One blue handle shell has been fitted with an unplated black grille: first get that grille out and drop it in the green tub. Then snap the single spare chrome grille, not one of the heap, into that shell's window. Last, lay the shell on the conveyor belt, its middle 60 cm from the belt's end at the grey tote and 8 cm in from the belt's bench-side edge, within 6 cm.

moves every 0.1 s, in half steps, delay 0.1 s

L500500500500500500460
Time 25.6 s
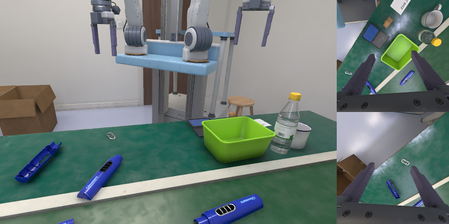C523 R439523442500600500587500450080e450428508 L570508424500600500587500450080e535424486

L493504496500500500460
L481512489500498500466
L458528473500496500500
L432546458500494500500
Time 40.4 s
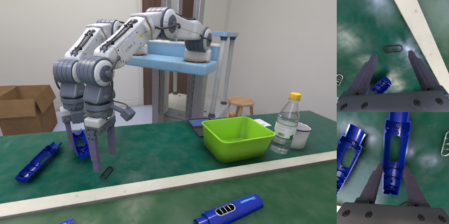C523 R430593384500600500587500550041e441503452 L458586358500600500477500403068e493494417

hold
hold
R500502500500500500521
hold
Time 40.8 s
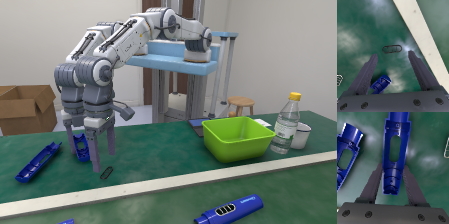C523 R430595384500600500587500550046e441505452 L458586358500600500476500403068e492494417

hold
hold
R500498500
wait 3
R499488502 L500508500
R500474504 L502518501
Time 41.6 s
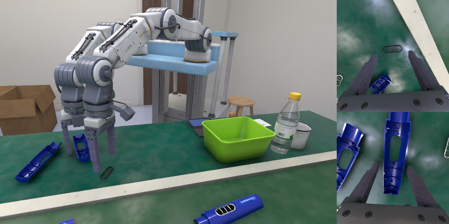C523 R430595384500600500587500550062e441505452 L458586358500600500476500403068e492494417

R493452521 L502536501
R486436545 L502546501
R475428576 L502546501
R470430600 L501538503
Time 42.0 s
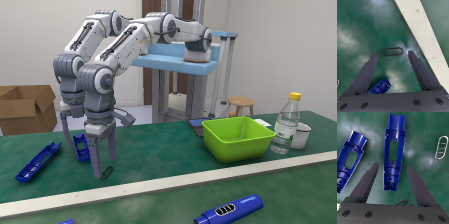C523 R429587388500600500587501550062e440494453 L458592358500600500476500403068e492497416

R464432622 L500526500
R460430638 L500516500
R456426650 L498508499
R454426653 L500504500500498500460
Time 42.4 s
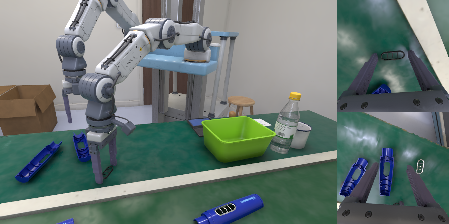C523 R422575408500600499587501550062e437469462 L458596359500600500476500403068e492502416

R454428653 L500502500500498500460
R455430647 L500502500500500500460
R461440628 L500502500500500500490
R472454597 L500502500500500500490
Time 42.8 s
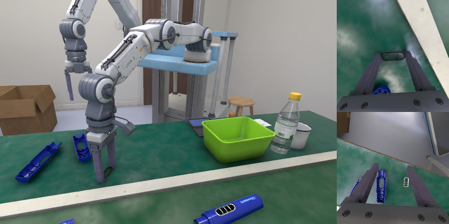C523 R415563432500600499587501550062e434448478 L458596358500600500477500403053e492502416

R483472562 L500502500500500500490
R492486530503500499500
hold
hold
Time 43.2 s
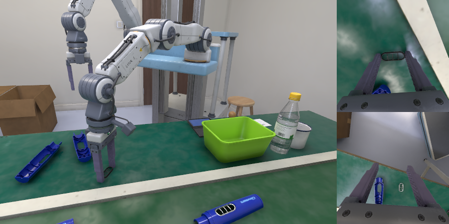C523 R412558443500600499587501550062e433441488 L458596358500600500477500403053e492502416

R500500500
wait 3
L502492501
L503478502
L517458507
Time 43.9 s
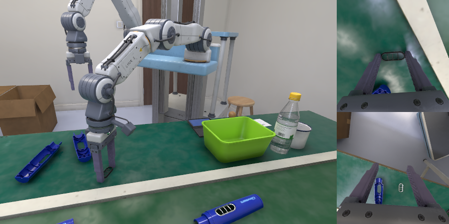C523 R412558443500600500587500550062e433441488 L458596358500600500477500403053e492502416

L537442512
L569438524
L598440533
L618444543
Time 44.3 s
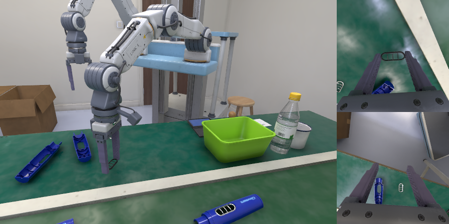C523 R412558443500600500587500550062e433441488 L465587361500600500477500403053e497483417

L630446547
L633448549
L635450550
L635450550
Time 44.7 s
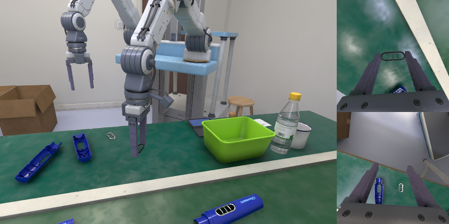C523 R412558443500600500587500550062e433441488 L487578368499600499477499403053e509464421

L635450550
L635452550
L636454548
L636462548
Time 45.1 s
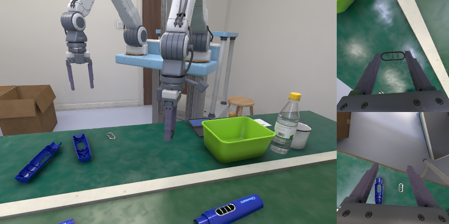C523 R412558443500600500587500550062e433441488 L509570376499600499477499403053e522451427

L638472549
L638484549
L638494549
L634502547
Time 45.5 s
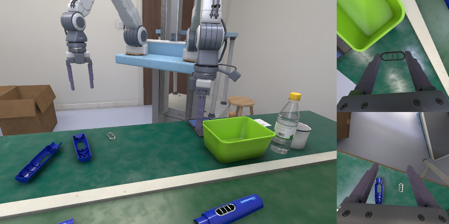C523 R412558443500600500587500550062e433441488 L529565384499600500477500403053e531446431

L626512545
L600534534
L571558525
L538582515
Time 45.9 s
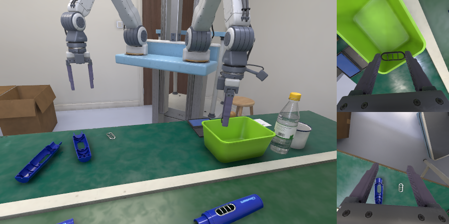C523 R412558443500600500587500550062e433441488 L550567391499600500477500403053e543444434

L517590507
L505578503
L500556500
L500530500
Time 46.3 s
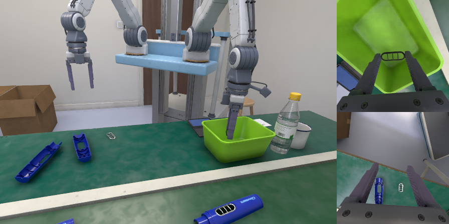C523 R412558443500600500587500550062e433441488 L555582393500600500477500403053e548454425

L500514500500500500515
L500504500
hold
hold
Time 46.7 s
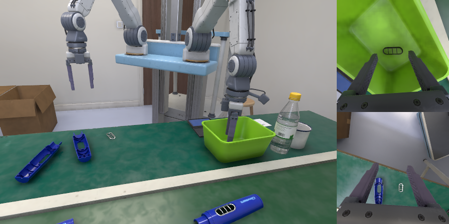C523 R412558443500600500587500550062e433441488 L555585393500600500477500403068e548455424

hold
hold
hold
L500488500
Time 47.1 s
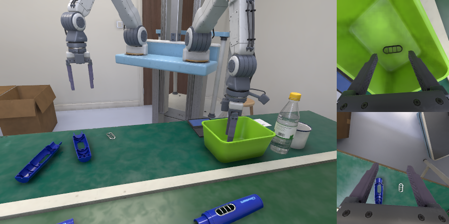C523 R412558443500600500587500550062e433441488 L555585393500600500477500403068e548455424

L500472500
L500446500500498500500
L497424501500496500500
L483412502500490500500
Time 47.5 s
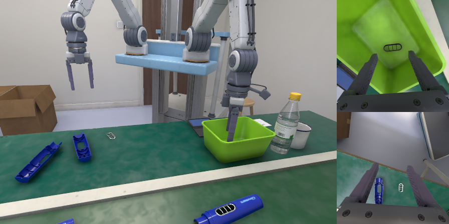C523 R412558443500600500587500550062e433441488 L555579393500600500477500403068e547452426

L459414507500484500500
L423436513500476500500
L390462520500470500500
L364484524500468500500
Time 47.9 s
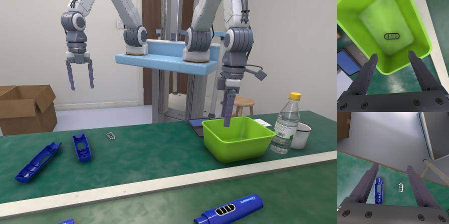C523 R412558443500600500587500550062e433441488 L544566394500600500489500401068e540442436

L352496525500466500500
L346504527502466501500
L346512527501466503500
L346522527501466503500
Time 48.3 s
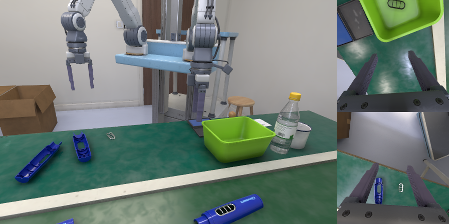C523 R412558443500600500587500550062e433441488 L520566398501600500509500400068e526441438

L349532526499466502500
L349538526500466500500
L349542526500466500500
L349542526501466503500
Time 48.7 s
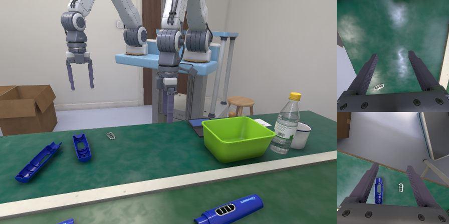C523 R412558443500600500587500550062e433441488 L494572403501600500528500404068e510445437

L349542526501466503500
L350542524501466503500
L350544524499466502500
L354542525499468502500
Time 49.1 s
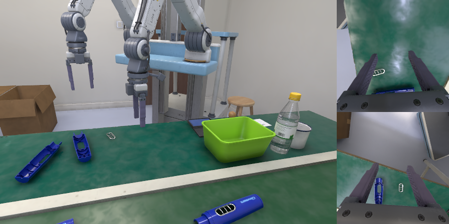C523 R412558443500600500587500550062e433441488 L473578406501600500544500410068e498451438

L362540524499468502500
L388532519499474502500
L419522513501482503500
L456512509501490503500
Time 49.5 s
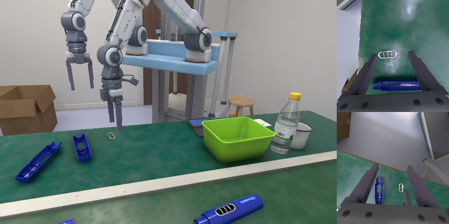C523 R412558443500600500587500550062e433441488 L449584410500600500559499419068e482462440

hold
L495502501500498500500
hold
hold
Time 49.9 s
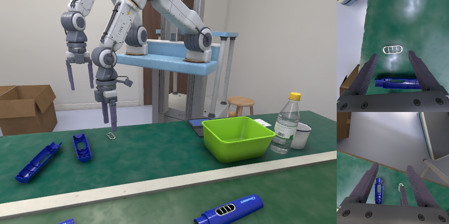C523 R412558443500600500587500550062e433441488 L447585411500600500561500421068e481464441

hold
L500508500
L500518500
L500534500
L500546500
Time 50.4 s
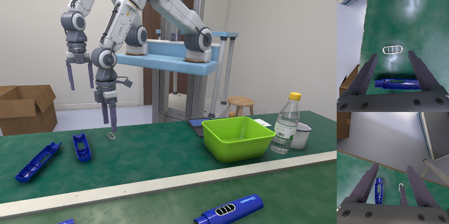C523 R412558443500600500587500550062e433441488 L447586411500600500561500421068e481464440

L500548500
L498540499
L498526499
L500516500
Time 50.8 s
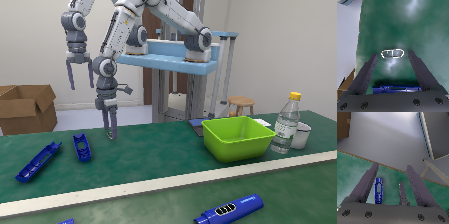C523 R412558443500600500587500550062e433441488 L447594410500600500561500421068e478471438

hold
hold
hold
L500500500500502500482
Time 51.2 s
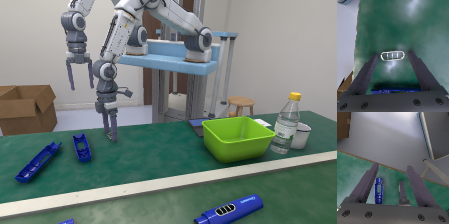C523 R412558443500600500587500550062e433441488 L447595410500600500561500421068e478471438

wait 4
L500500500500500500495
hold
hold
L500490500
L498478499
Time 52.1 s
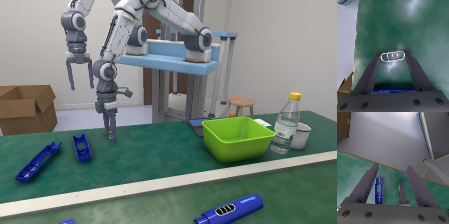C523 R412558443500600500587500550062e433441488 L447596410500600500560500420053e478471438

L489462491
L474452478500504500500
L449452457500508500500
L427462438500512500500
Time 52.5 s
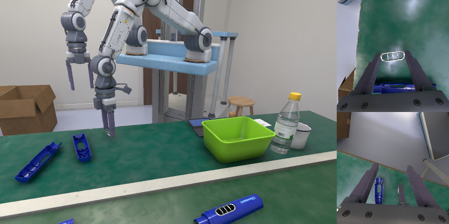C523 R412558443500600500587500550062e433441488 L444590408500600500559500420053e479469439

L413480427500514500500
L411496426500516500500
L426504439500514500500
L447508456
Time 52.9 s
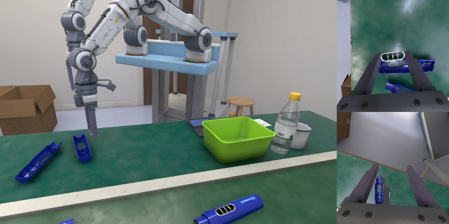C523 R412558443500600500587500550062e433441488 L431586397501600500553500415053e475482435

L469504473499504502500
hold
L496500495
hold
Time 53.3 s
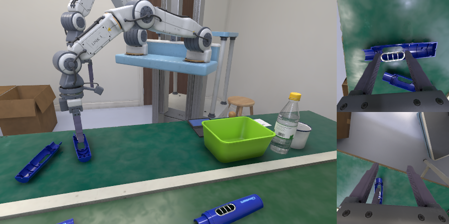C523 R412558443500600500587500550062e433441488 L425587392500600500550500414053e473487434

hold
L500504500
L499510502500502500500
L499520502
L499526502
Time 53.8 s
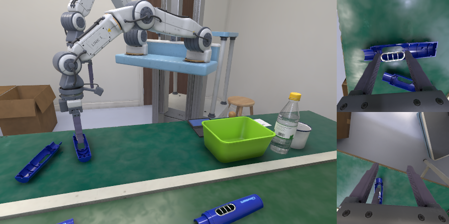C523 R412558443500600500587500550062e433441488 L425588392500600500550500413053e473488434

L500528500500502500500
L500524500
L500516500
L500510500
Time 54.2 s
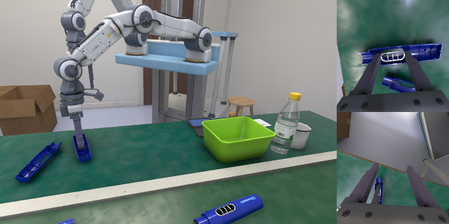C523 R412558443500600500587500550062e433441488 L425592392500600500549500413053e473491434

hold
L500502500500500500510
L502500501500500500505
hold
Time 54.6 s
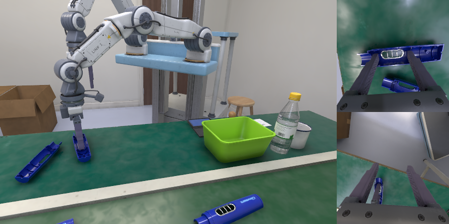C523 R412558443500600500587500550062e433441488 L425593392500600500549500413063e473492434

hold
L500500500
hold
hold
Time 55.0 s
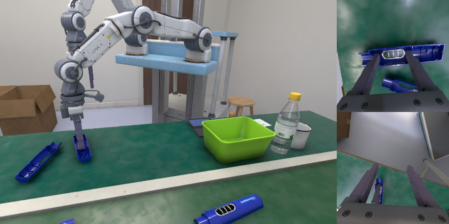C523 R412558443500600500587500550062e433441488 L425593392500600500549500413058e473491434

hold
hold
hold
L500500500500500500460
L500500500500500500460
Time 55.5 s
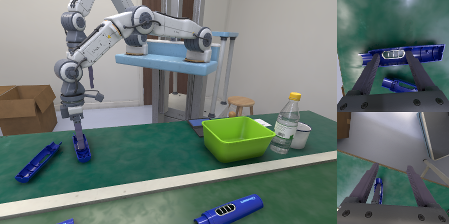C523 R412558443500600500587500550062e433441488 L425593392500600500549500413056e473492434

L500500500500500500460
hold
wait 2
L500502500
hold
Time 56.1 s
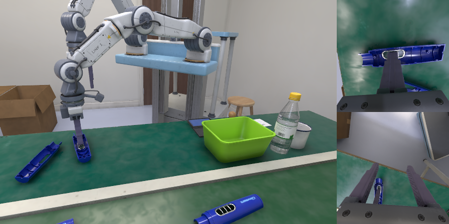C523 R412558443500600500587500550062e433441488 L425593392500600500549500413000e473492434

L500508500
L500512500
L500516500
L500516500
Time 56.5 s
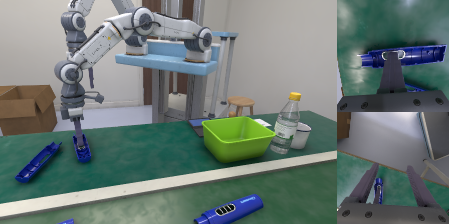C523 R412558443500600500587500550062e433441488 L425594392500600500549500413000e473493434

L500520500
L500522500
hold
L500522500
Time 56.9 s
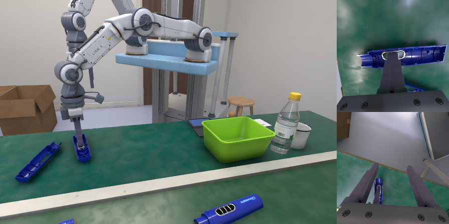C523 R412558443500600500587500550062e433441488 L425595392500600500549500413000e473493434

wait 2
L500510500
L500498500
L500472500499498502500
L500448500499494502500
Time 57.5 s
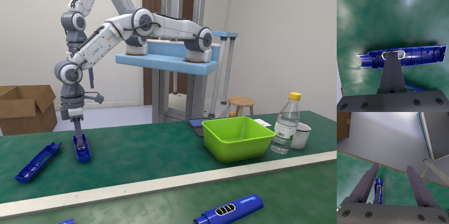C523 R412558443500600500587500550062e433441488 L425595392500600500549500413000e473493434

L497438501499480502500
L499452502500462500500
L498474503501444498500
L497488505500432500540
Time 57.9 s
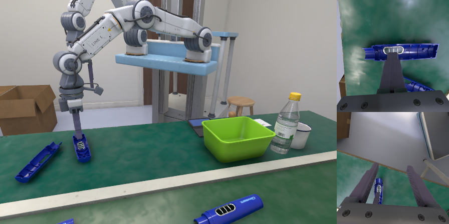C523 R412558443500600500587500550062e433441488 L425587392499600500557500418000e474487435

L497498505500426500540
L499502506500424500540
L497502505500422500523
L497502505500422500500
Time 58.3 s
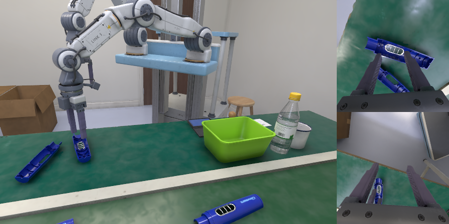C523 R412558443500600500587500550062e433441488 L425585393500600500585500447050e473486435

L497502505500422500500
L497502505500422500500
L497502505500422500500
L497504505500422500500
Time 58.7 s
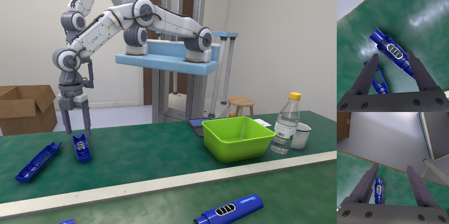C523 R412558443500600500587500550062e433441488 L424586394500600500600500495062e473486436

L497504505500424500500
L497502505500428500500
L498502503500442500500
L498500503500460500500
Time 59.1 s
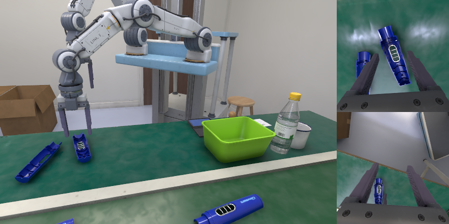C523 R412558443500600500587500550062e433441488 L424586395500600500595500532062e473486436

L499500502500478500500
hold
L500500500
hold
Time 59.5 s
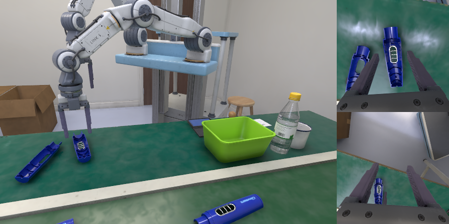C523 R412558443500600500587500550062e433441488 L423586395500600500587500549062e472486436

hold
L501506498
L501514498
L502526497
L502536497
L502538497
